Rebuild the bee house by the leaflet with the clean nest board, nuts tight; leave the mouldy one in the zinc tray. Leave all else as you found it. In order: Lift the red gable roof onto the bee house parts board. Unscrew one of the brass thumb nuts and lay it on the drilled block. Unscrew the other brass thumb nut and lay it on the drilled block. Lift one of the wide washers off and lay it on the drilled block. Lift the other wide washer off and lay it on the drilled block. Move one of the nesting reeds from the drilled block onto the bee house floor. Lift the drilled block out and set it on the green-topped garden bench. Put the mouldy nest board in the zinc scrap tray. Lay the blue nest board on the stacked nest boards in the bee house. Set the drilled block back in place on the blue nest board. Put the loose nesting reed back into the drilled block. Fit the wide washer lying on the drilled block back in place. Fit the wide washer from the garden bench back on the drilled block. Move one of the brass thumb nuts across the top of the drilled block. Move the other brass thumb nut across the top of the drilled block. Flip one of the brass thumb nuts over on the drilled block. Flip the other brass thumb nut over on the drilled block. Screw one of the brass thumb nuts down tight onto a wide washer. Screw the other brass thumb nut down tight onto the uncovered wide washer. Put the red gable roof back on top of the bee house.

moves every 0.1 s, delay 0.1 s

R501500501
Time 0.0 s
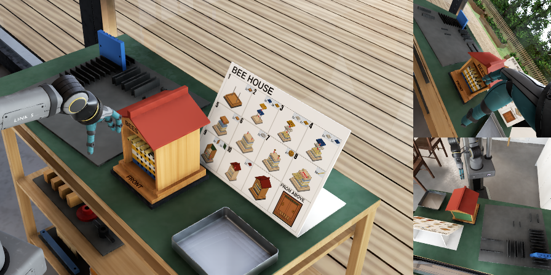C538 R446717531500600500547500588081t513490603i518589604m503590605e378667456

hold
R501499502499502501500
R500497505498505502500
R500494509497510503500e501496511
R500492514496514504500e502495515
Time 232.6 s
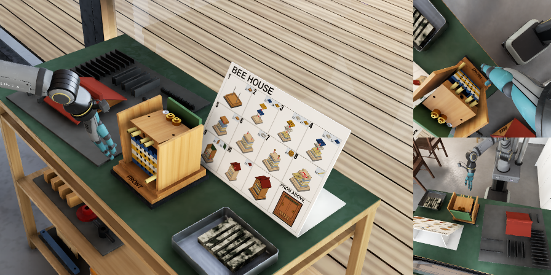C538 R452730557569542559468591472000t544577574i524606595m503566603e350674535

Rt486494502i500490505
Rt494496500m500498486
Rt498498500m500500494
R501500500499499500500m500501495
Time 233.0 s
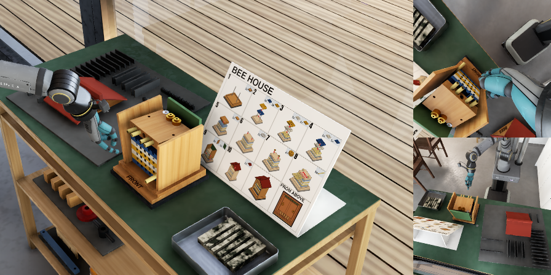C538 R452730557569542559468591472000t528568579i524593602m505533558e350674535

R502496502497491496500
R503491504493482492500t500499500m500500498
R505485506488469487500
R507481509483460483500
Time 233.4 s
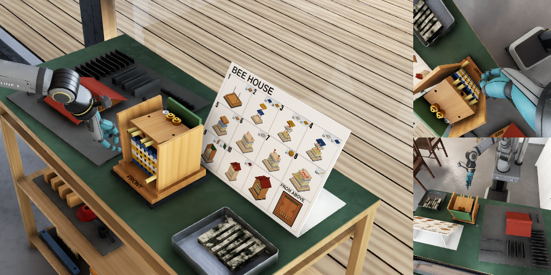C538 R453728558563542565477591464000t528566580i524592602m505534553e350674535

R509479510481454480500
R509479512480452479500
R510484513479452478500
R512490515479452477500
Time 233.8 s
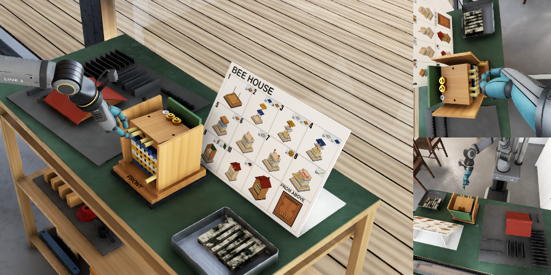C538 R455721562532548582524579444000t528566579i524592602m505534553e352675534

R514500517479452477500
R515507518478452477500
R516513518478452477500
R515514519477452476500
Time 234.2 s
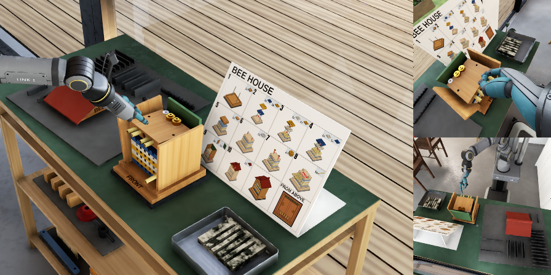C538 R458722568500565576573551456000t528566579i524592602m505534553e358679534

R515515519477453476500
R514514521477454475500
R514515521477454474500
R514515521477455474500
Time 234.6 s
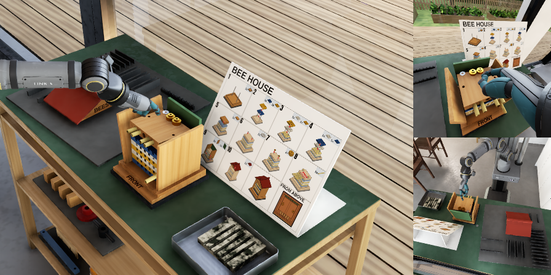C538 R463728574486586549598518497000t528566579i524592602m505534553e366685535

R514515520477456474500
R513514519477458474500
R512512515480464477500
R509509511484472482500
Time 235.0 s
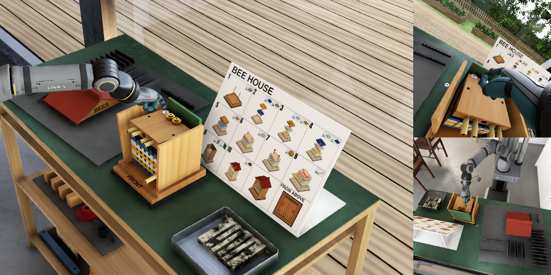C538 R468734580497598517588494547000t528566579i524592602m505534553e372691537

R506506507491483489500
hold
hold
R500499500500500500500
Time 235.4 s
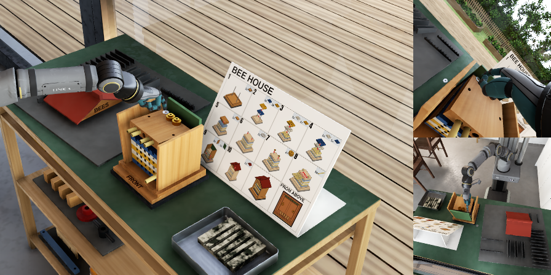C538 R470736582508599507576490564000t528566579i524592602m505534553e374694537

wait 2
R501503499
R502506499
R502509499
R501508500
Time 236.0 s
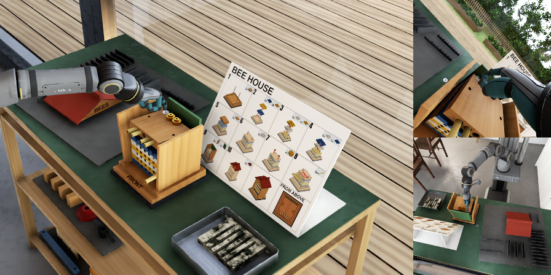C538 R471737582508599507576490564000t528566579i524592602m505534553e374695537

R499506500
R499504500
R499503499
hold
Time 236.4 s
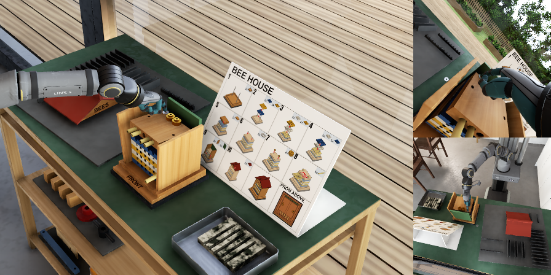C538 R471739582508599507576490564000t528566579i524592602m505534553e374695537

R499502498
R498501498
R497501498
R497500497
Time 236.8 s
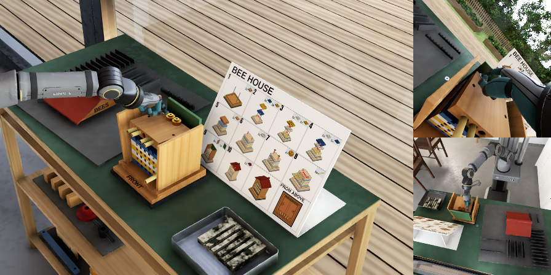C538 R470740581508599507576490564000t528566579i524592602m505534553e374694537

R497500496
R496499495
R495499494
R495499494
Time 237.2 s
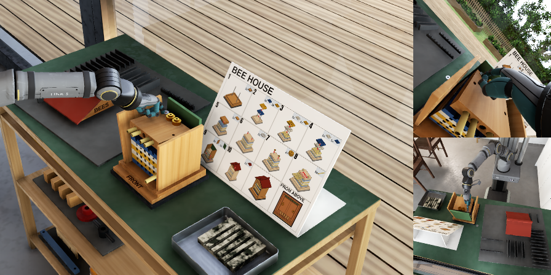C538 R469740580508599507576490564000t528566579i524592602m505534553e373692536

R497499495
hold
hold
hold
R502499503
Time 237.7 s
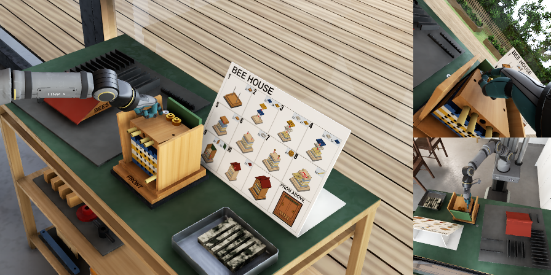C538 R468740578508599507576490564000t528566579i524592602m505534553e371691535

R504497506
R507498509
R508499509
R506501506
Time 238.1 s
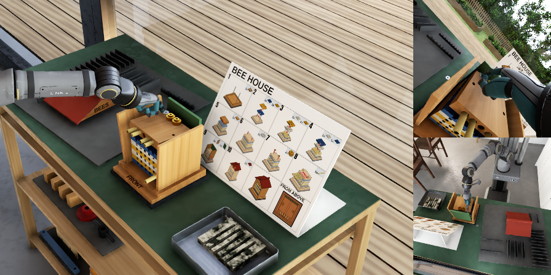C538 R469739580508599507576490564000t528566579i524592602m505534553e372692536

R503502503
hold
hold
hold
